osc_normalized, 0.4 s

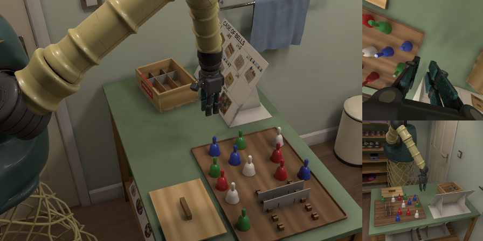R 723 -228 162, 0 0 -100, 33 94 0, 24. Base. Camera -190 -1130 1125, 51 59 -62, 74 -67 -4

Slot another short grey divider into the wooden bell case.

[-0.112, -0.588, 0.003, 0.001, 0.007, -0.029, 0.57, 0.000, 0.000, 0.000]
